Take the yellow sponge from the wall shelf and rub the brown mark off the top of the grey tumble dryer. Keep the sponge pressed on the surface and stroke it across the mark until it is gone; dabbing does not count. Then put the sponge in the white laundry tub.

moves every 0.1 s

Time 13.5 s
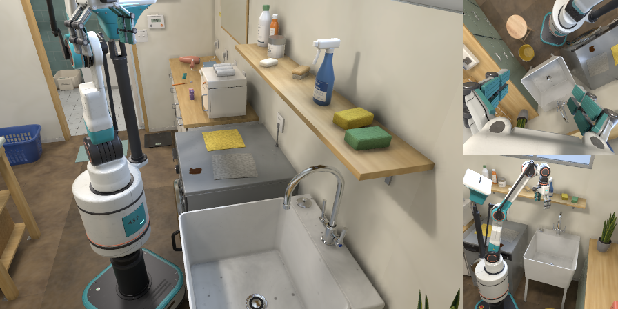C532 R429551449500600500553500585120e385568513

R499499501
hold
Re498498503
Re496495506
R498499501e494493509
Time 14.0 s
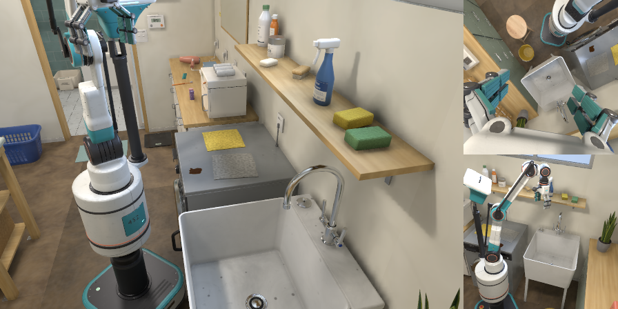C532 R429551449500600500553500585120e384567515

Re493492510
Re493490511
Re492489512
Re491487513
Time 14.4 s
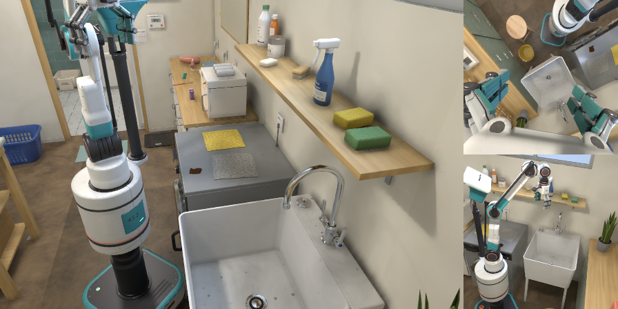C532 R429551449500600500553500585120e381563519

Re490486514
Re490485514
R499500501e490484514
Re490483514
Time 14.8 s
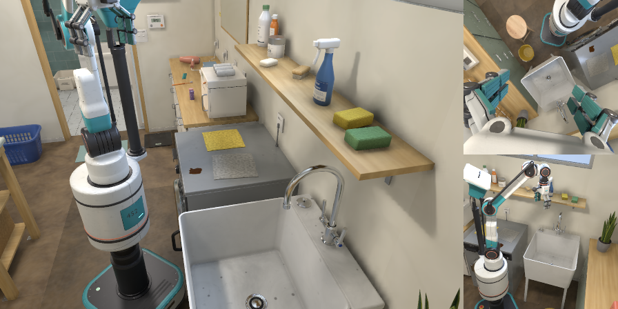C532 R429551449500600500553500585120e377556526

Re491483513
Re491482513
Re491481513
Re491480513
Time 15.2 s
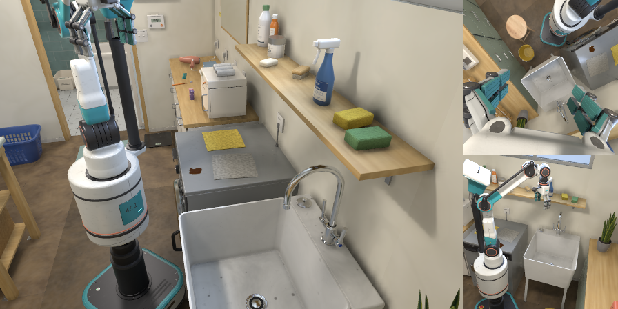C532 R429551449500600500553500585120e373548532

Re492480512
Re492480511
Re493480510
Re493480510
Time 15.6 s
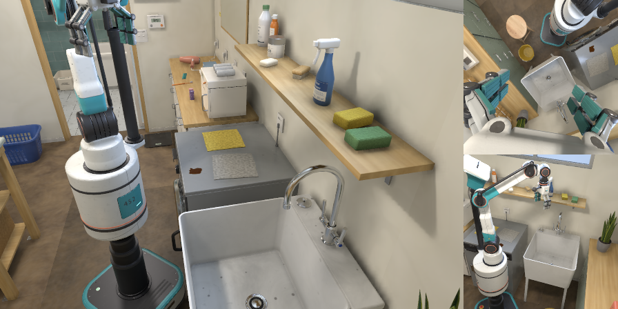C532 R429551449500600500553500585120e369539537

Re494480509
Re494480509
Re494480508
Re495481507
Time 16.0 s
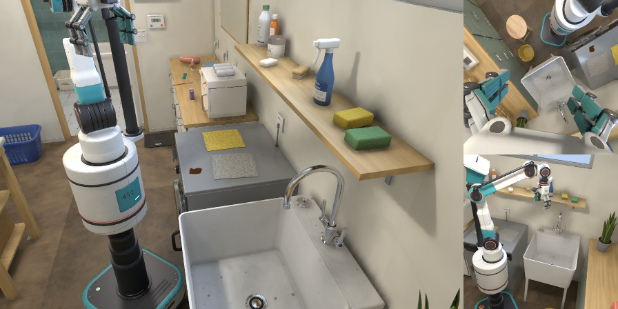C532 R429551449500600500553500585120e366530541

Re495481507
Re496481506
Re496481506
Re496481505
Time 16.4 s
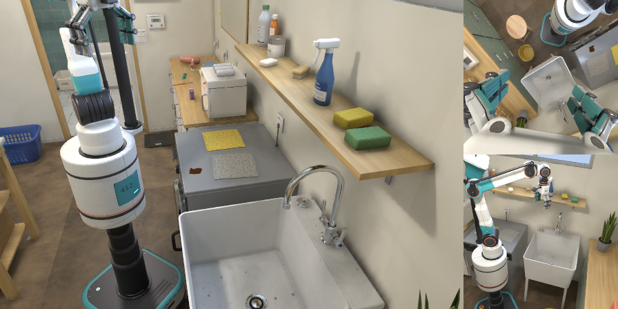C532 R429551449500600500553500585120e364522544

Re496481505
Re497481505
Re497481504
Re497481504
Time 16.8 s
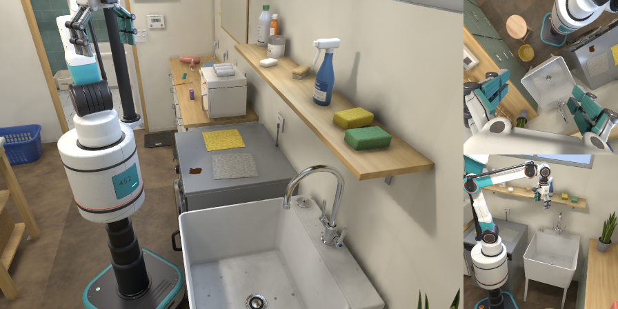C532 R429551449500600500553500585120e363513546

Re497481504
R498498501e498481503
Re498481503
Re498481502
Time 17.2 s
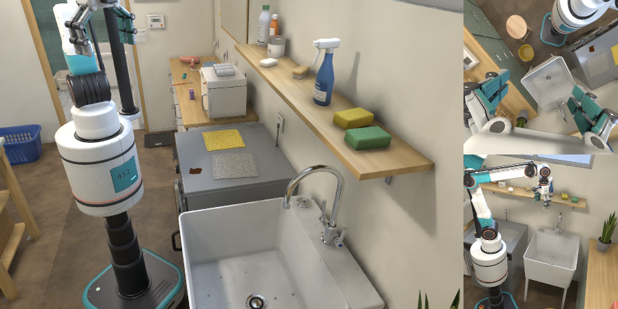C532 R429551449500600500553500585120e362505548

R499498500e499483501
Re499486501
Re499489501
Re499491501
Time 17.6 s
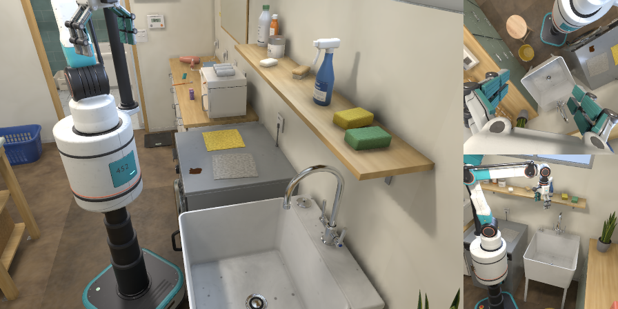C532 R429551449500600500553500585120e361499549

Re499492501
Re500492501
hold
Re500496500
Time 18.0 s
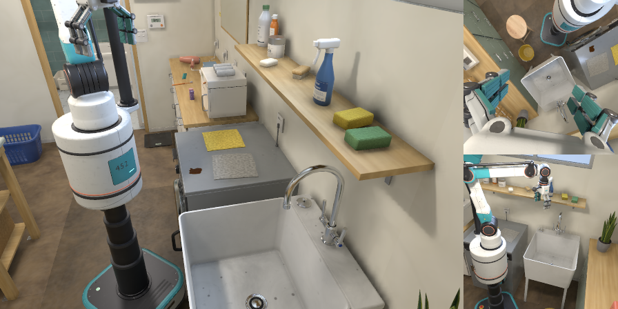C532 R429551449500600500553500585120e361495549

hold
hold
hold
hold
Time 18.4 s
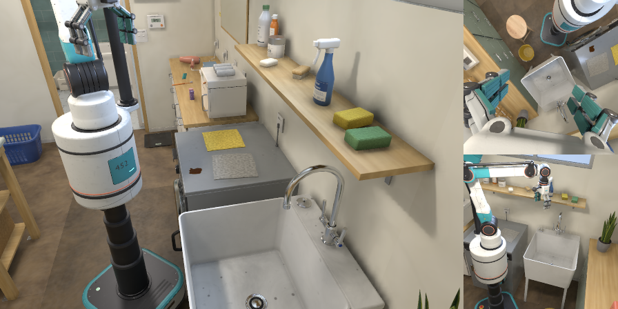C532 R429551449500600500553500585120e361495549

R511500500500498499460
R524503500500496498460
R536505500500494497460
R544507499500493496469
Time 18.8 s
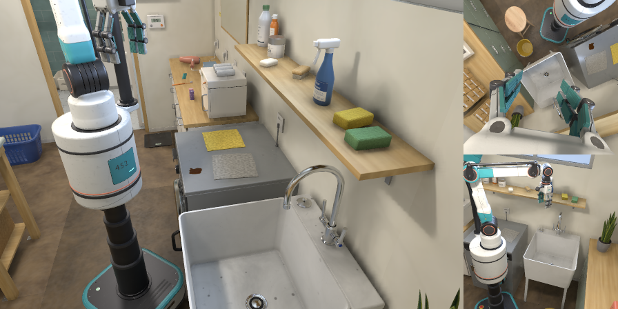C532 R442553449503600500547499588077e363494544

R549507499499491495500
R551507500499489494500
R551508500500487493500
R551508499500486492500
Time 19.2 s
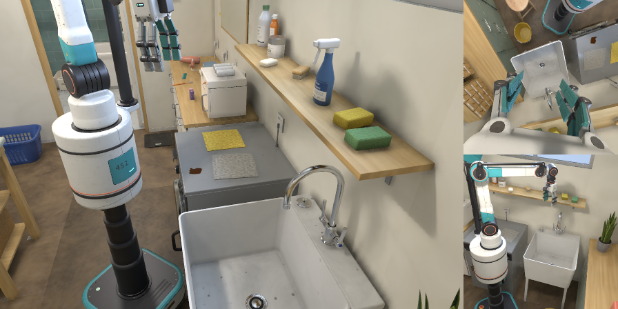C532 R462557448509600500533497594077e370492534

R551508499500486492500
R551507500499486492500
R551507500499485492500
R551507500500485492500
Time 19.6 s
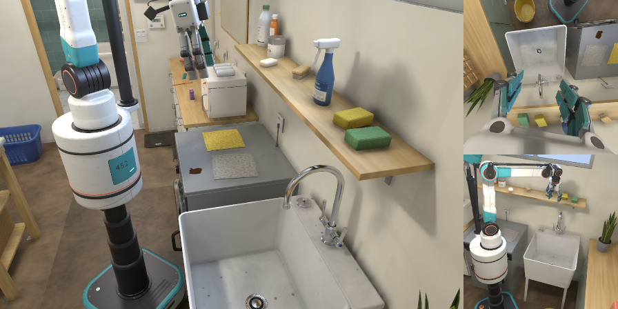C532 R489561447521598503508495600077e380493525

R551508499500485492500
R552508499499485491500
R552508500499486491500
R551508501500486492500
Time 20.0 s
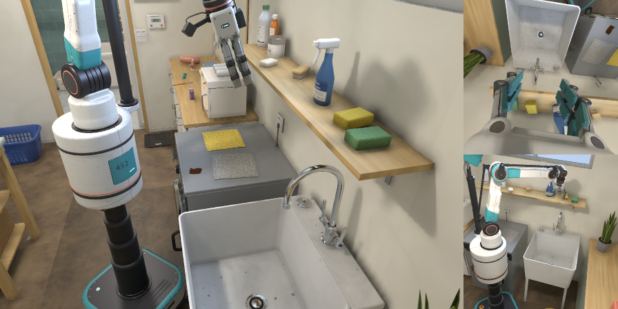C532 R512566447530595508486496599077e393495515

R550509501500487493500
R551509501499488493500
R551509503499489493500
R550510503500490494500
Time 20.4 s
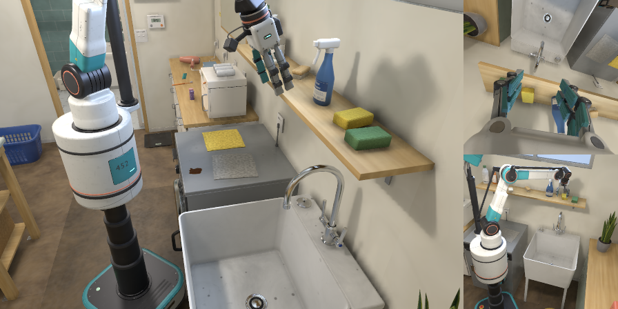C532 R536571448536592514468498595077e409501507

R549511504500492495500
R549511504500495496500
R548511505500497498500
R545510505
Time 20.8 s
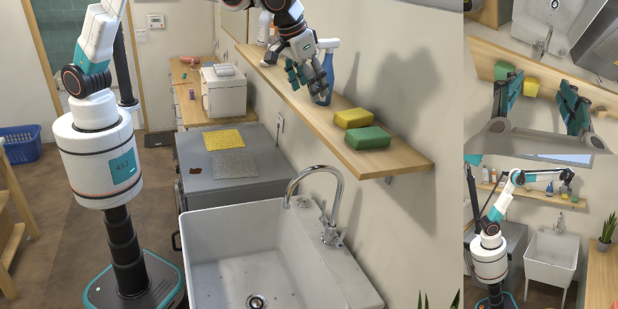C532 R558576450538591517461499592077e425511500

R540510505
R533509505
R526507505
R520505504
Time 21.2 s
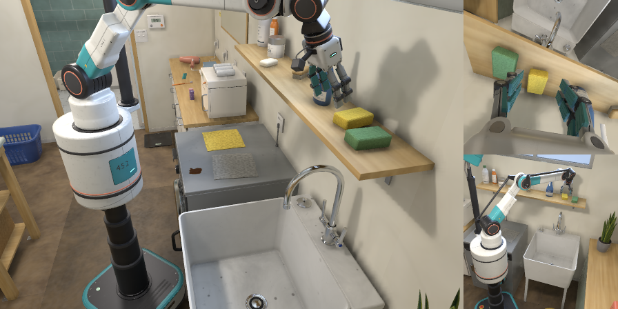C532 R571580452538591517461499592077e438521497

R514503503
R509502502
R504500500
hold
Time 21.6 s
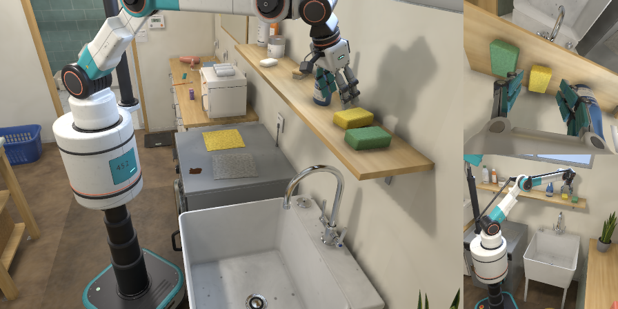C532 R577582453538591517461500592077e442525497

hold
hold
hold
hold
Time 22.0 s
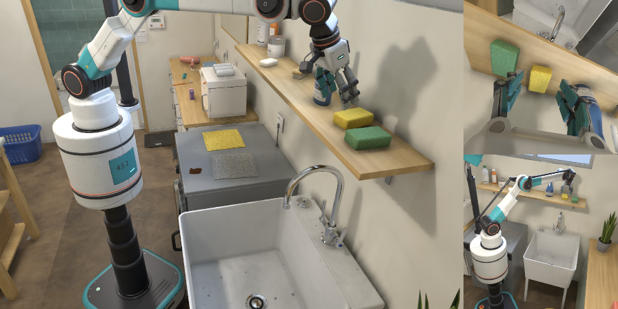C532 R577582453539591517461500592077e442525497

R497498499
R496497499
hold
hold
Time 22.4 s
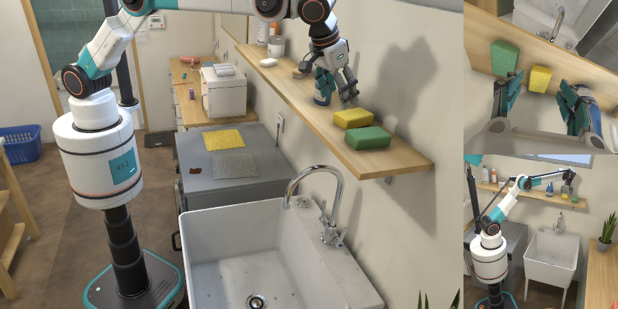C532 R576582453539591517461500592077e442525497

hold
R505503503
R513508507
R519514509500499499500
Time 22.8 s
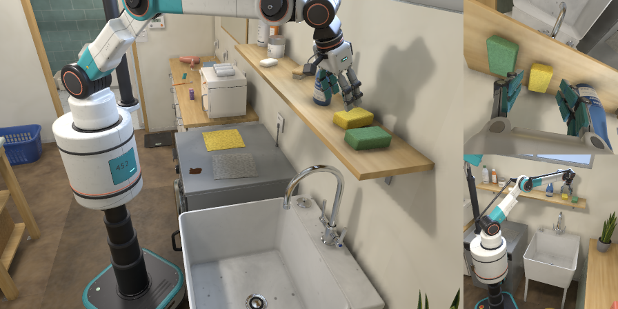C532 R581585455539591517461500592077e444528496

R521518510500498499500
R518519510
R513518508500499500500
R509515505
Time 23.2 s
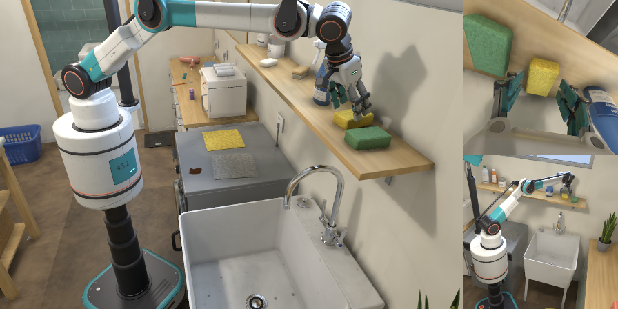C532 R589594459539591518459500591077e451535496

R506512504
R504510502
R502507501
hold
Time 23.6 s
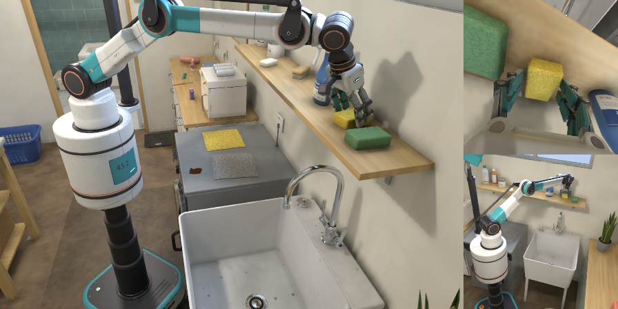C532 R591598460539591518459500591077e454539496

R498499500
R498498500
hold
R498498499500500500461
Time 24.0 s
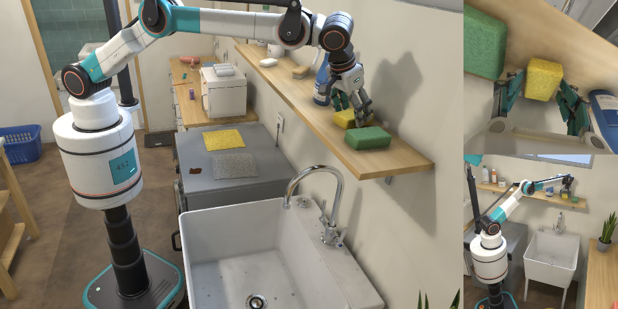C532 R591598460539591518459500591077e454539496

hold
hold
R498498500
hold
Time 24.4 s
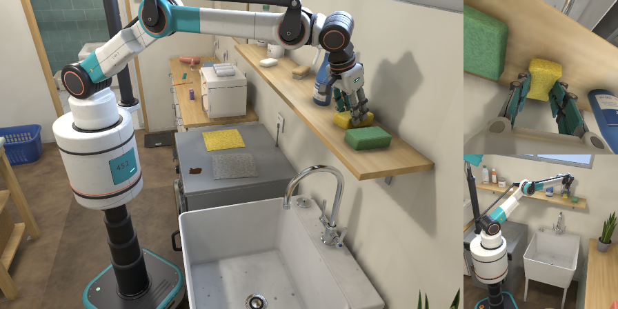C532 R591598460539591518459500591042e454539496

hold
hold
hold
R497499500500500500496
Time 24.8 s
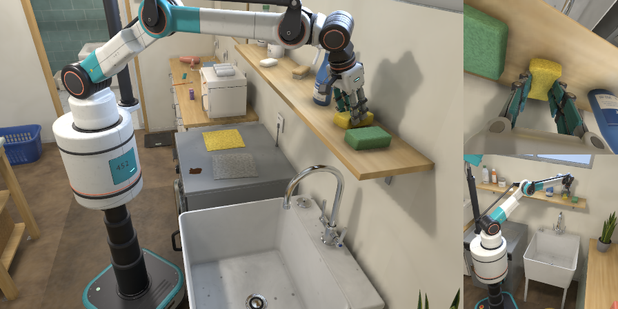C532 R591598460539591518459500591041e454539496

R492491498
R485482496
R472477494
R460477492
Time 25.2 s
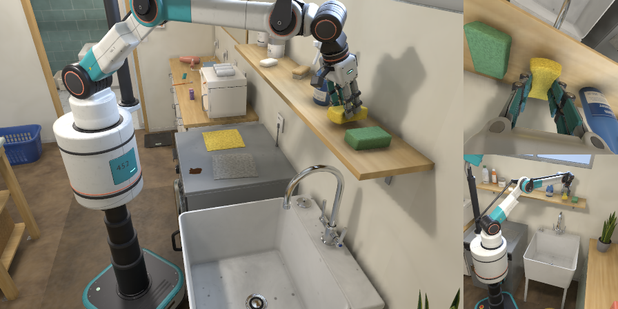C532 R583591458539591517459500591039e448532497

R451483489
R447491488
R446497491500500500500
R446500495
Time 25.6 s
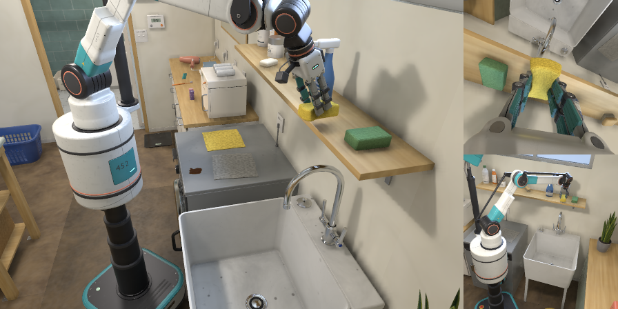C532 R560588454540590517459501591039e431515500

R447503505
R448505515500501501500
R451507524500502501500
R455508530500502501500
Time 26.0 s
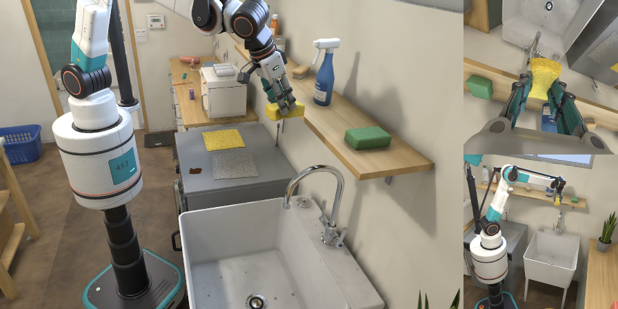C532 R538591462540590516461501592039e413503508

R459509534500502501500
R461509537500502501500
R463510540500502501500
R464511541500502501500
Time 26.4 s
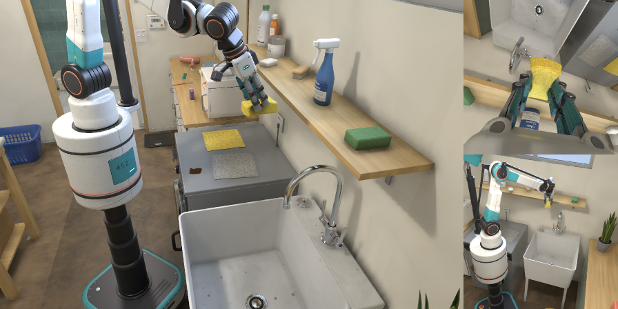C532 R522596479540590514464501593039e398496518

R466511542501503501500
R468510543501503501500
R468510543500502500500
R468510543500502500500
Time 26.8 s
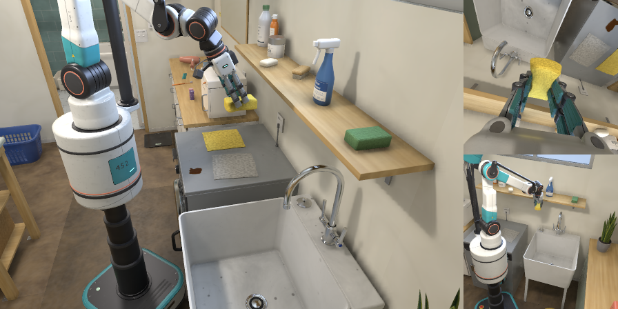C532 R508601498541590512468501595039e383493526

R467511543501503501500
R467511542501503501500
R468510542501502500500
R468511542500502500500
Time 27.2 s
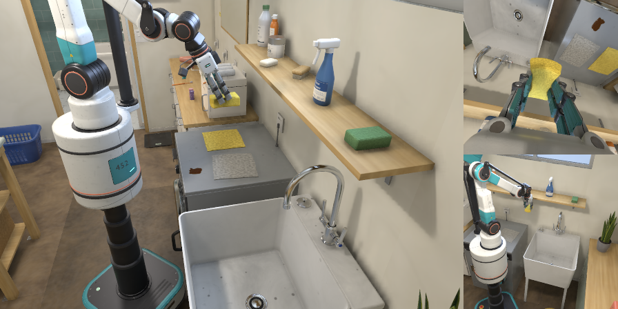C532 R494607518541591511473501596039e369492531

R468511543500502500500
R467511543501502500500
R467510542501502500500
R468510542
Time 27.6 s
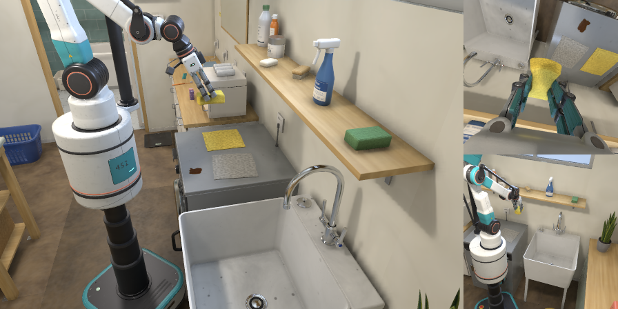C532 R481612537542590509476502597039e356494530

R469510542501501501500
R470510540501501501500
R472509536501501500500
R476508532
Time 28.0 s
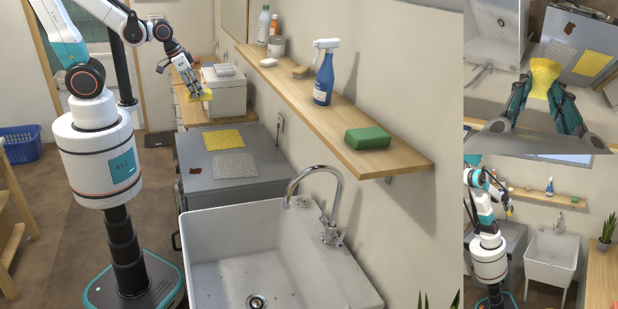C532 R470616552542591508478502598039e349496524

R480506526
R483505521
R487503515
R491501511
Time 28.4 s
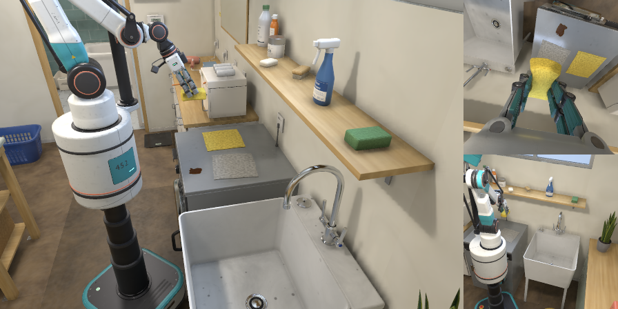C532 R463619563542590508478501598039e349496519

R495500505
hold
hold
hold
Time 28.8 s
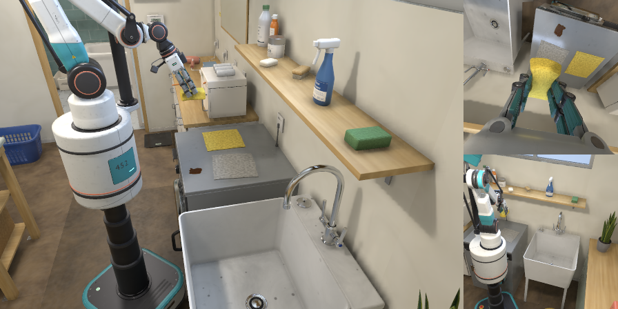C532 R462620564541591509478501598039e350496519

hold
R499500500
R499502500
R498505499e500506500
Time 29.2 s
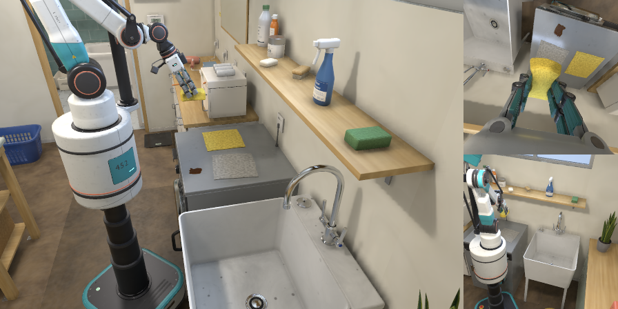C532 R462621564541591509478501598039e351496520

R498508499e497512499
R498512499e498516499
R499515500e500517500
R499518500e500519500
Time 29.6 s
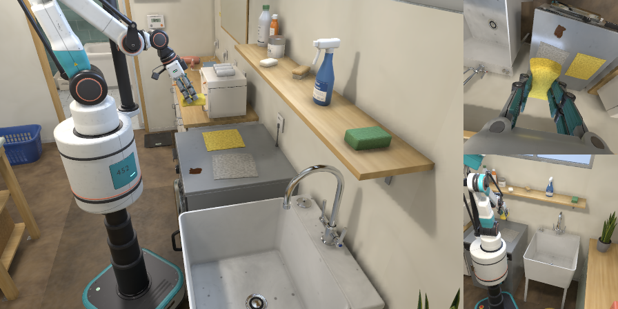C532 R462627564541591509478501598039e350502519

R499520499e501520501
R498523499e504519502
R498523499e506518503
R499520499e503519501
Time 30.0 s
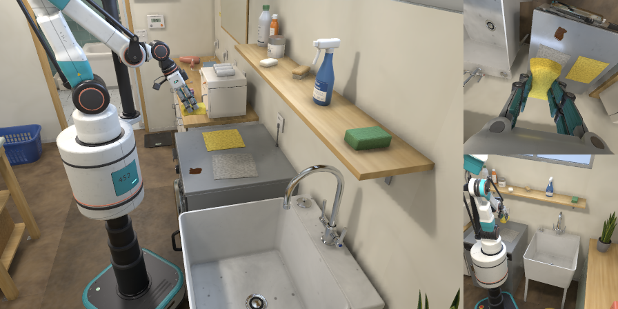C532 R462637564541591509478501598039e352510520

R499518499e499520500
R498518500e499521499
R498520500e501521500
R499520499e501521501
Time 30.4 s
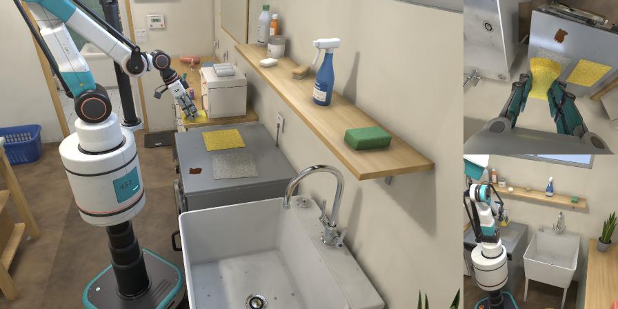C532 R462647564541591509478501598039e352519520

R499518499e499521499
R498518499e499520500
R498519499e500520500
R499520500e502520501
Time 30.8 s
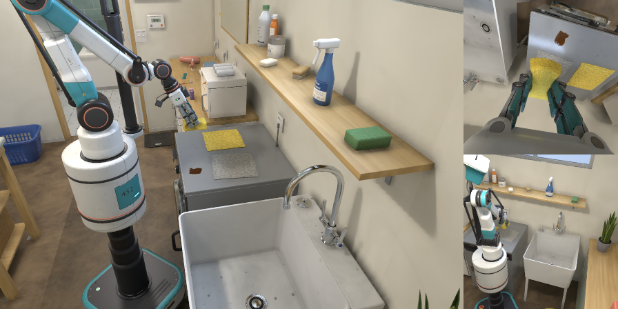C532 R462656564541591509478501598039e352528520

R499519500e500521500
R498518499e498521499
R498518499e498521499
R499519499e501520500
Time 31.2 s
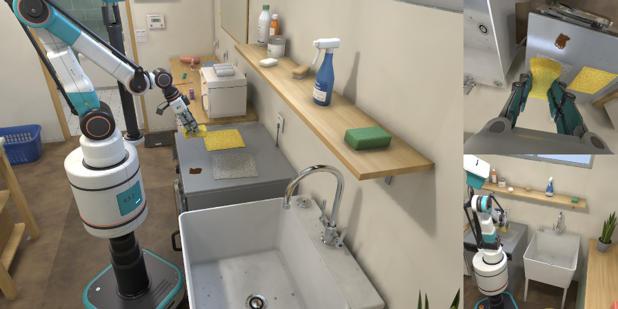C532 R462665564541591509478501598039e352537520

R499519500e501520500
R499518500e499520500
R498518499e499520500
R498518499e499520500
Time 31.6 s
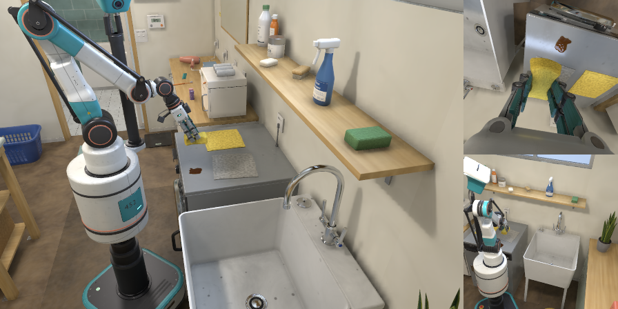C532 R462674564541591509478501598039e352546520

R499519499e501520500
R499519500e500520500
R499520500e501520500
R498518499e499520500
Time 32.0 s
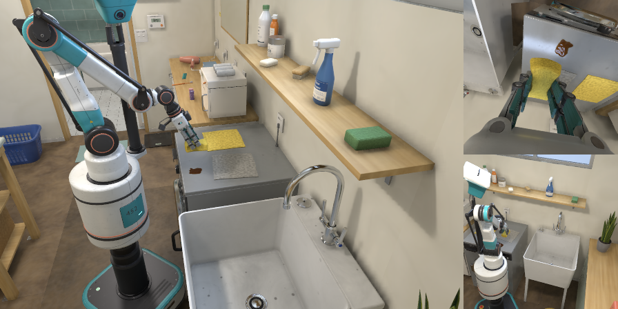C532 R462683564541591509478501598039e353555520

R498518499e499520500
R498518499e499520500
R499518500e500520500
R499518500e500520500
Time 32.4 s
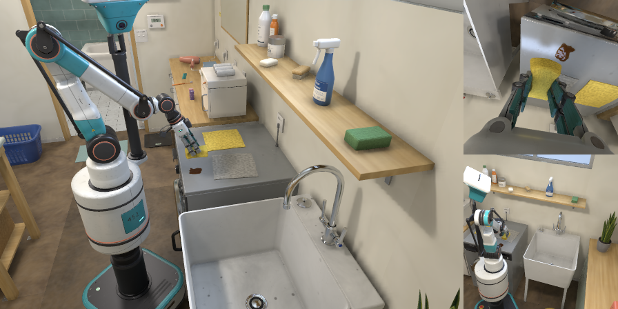C532 R462690564541591509478501598039e352564520

R499519499e501520501
R499518499e499520500
R499518499e499520500
R499519500e501520500
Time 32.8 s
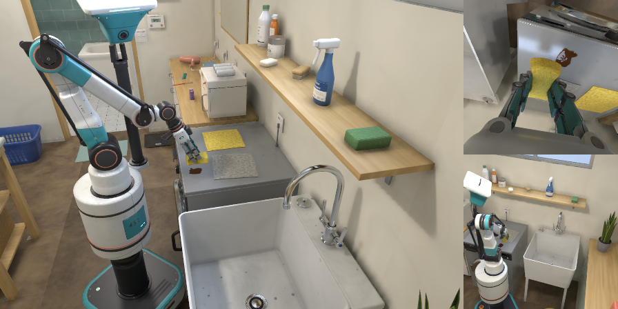C532 R462699564541591509478501598039e352573520

R499519500e500520500
R499518499e499520500
R498518499e499520500
R498517499e497521499
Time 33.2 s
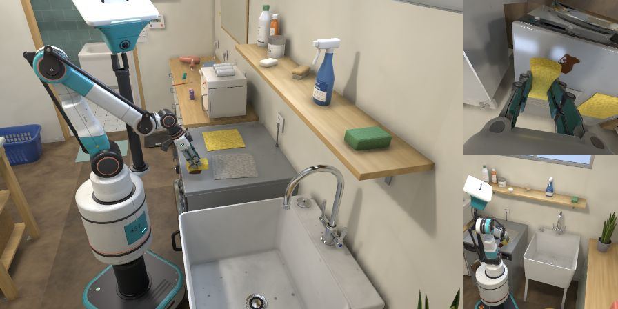C532 R462709564541591509478501598039e352582520

R499514500e494522497
R499510500e494518497
R499507499e497511499
R499504499e500505500
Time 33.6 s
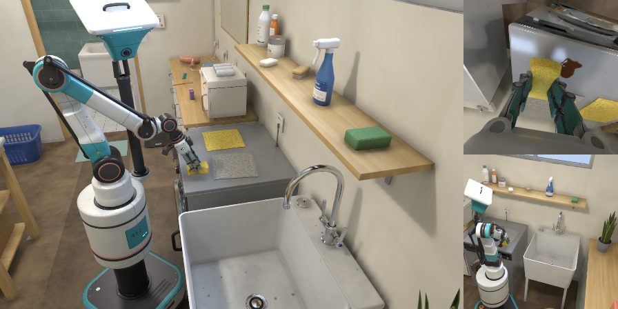C532 R462713564541591509478501598039e350589519

Re501501500
hold
hold
hold
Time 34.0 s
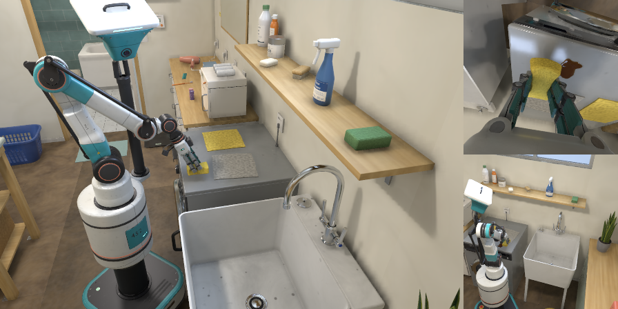C532 R462714564541591509478501598039e350590519

R497512500
R497525501
R498528504501501500500
R498523509
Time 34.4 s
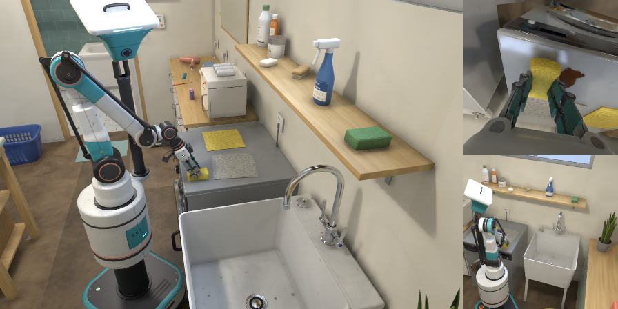C532 R462724565542590509479500598039e362587524

R496513520
R493504531
R491502537
R491501538
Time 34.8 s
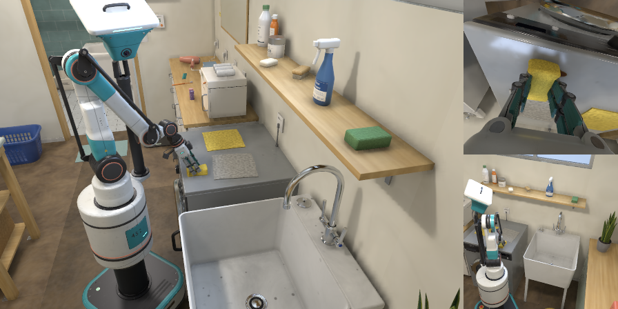C532 R460726576542590508479501598040e372586529

R491501538
R491501536
R491501525
R492500511
